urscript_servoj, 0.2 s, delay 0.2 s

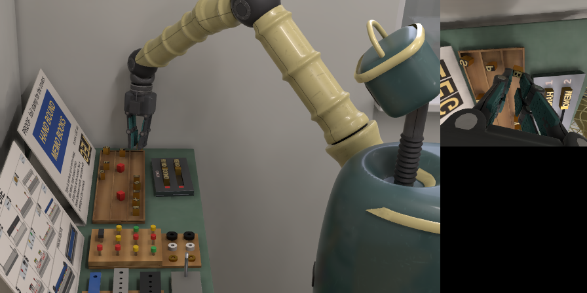R joints 141 13 -27 88 19 -57 54, 750 -543 67, 1 16 -99, -100 8 0, 16. Torso joints 443. Base. Camera 214 1326 997, 14 -89 -43, -98 -18 5
servoj([2.4587, 0.2262, -0.4720, 1.5305, 0.3306, -0.9979, 0.9467])
rq_move(219)
set_torso([0.443])
set_base([0.000, 0.000, 0.0000])

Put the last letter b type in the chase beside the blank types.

servoj([2.6034, 0.2254, -0.4553, 1.7263, 0.2960, -0.8817, 0.8060])
rq_move(255)
set_base([0.000, 0.000, -0.0001])
